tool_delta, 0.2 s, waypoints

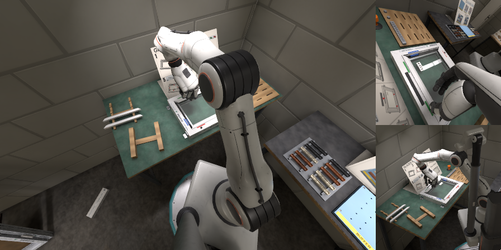R -10 604 547, -16 98 11, 81 20 -56, 31, tips 22 41 177, 34 92 178, 9 93 178, -14 56 94, -30 55 85. Base. Camera 698, 0 87 48, 100 0 0

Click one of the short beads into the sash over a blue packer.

R466472506499494467500t500500500i500500500r500500500l500500499 B500500500
